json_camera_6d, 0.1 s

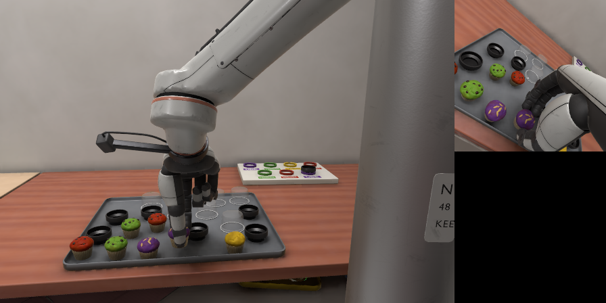R -92 151 610, 0 97 25, -11 -25 96, 36, tips 21 37 176, 34 95 177, 9 93 178, -14 58 88, -30 56 80. Base. Camera 1143, 0 -97 -22
{"arm": {"position": [-0.092, 0.151, 0.610], "rotation": [-0.993, 0.031, -0.109, -0.114, -0.252, 0.961], "gripper": 0.036, "thumb": [0.021, 0.037, 0.176], "index": [0.034, 0.095, 0.177], "middle": [0.009, 0.093, 0.178], "ring": [-0.014, 0.058, 0.088], "little": [-0.030, 0.056, 0.080]}, "base": [0.000, 0.000, 0.000]}

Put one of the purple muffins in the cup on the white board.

{"arm": {"position": [-0.075, 0.116, 0.625], "rotation": [-0.994, 0.032, -0.109, -0.114, -0.251, 0.961], "gripper": 0.032, "thumb": [0.021, 0.040, 0.176], "index": [0.034, 0.094, 0.177], "middle": [0.009, 0.092, 0.177], "ring": [-0.014, 0.058, 0.086], "little": [-0.030, 0.057, 0.079]}, "base": [0.000, 0.000, 0.000]}
